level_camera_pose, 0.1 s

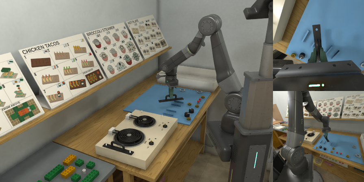R 205 711 1567, 1 100 1, -18 -1 98, 11. Base. Camera 830, -1 39 92, 100 3 0
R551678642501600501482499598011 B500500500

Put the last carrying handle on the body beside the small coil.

R543676633500600500498500600000
